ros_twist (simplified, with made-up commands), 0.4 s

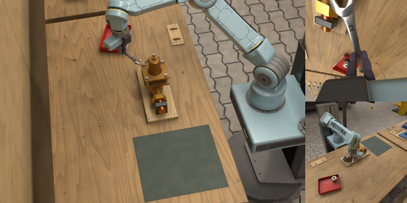R 625 -185 154, -1 0 -100, 82 57 -1, 12. Base. Camera 693 1210 1480, -8 -64 -77, -98 18 -5

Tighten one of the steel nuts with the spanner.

twist: {linear: {x: -0.028, y: 0.024, z: -0.008}, angular: {x: 0.00, y: 0.00, z: -0.01}}
gripper: {position: 0.000}
cmd_vel: {linear: {x: 0.000, y: 0.000}, angular: {z: 0.000}}
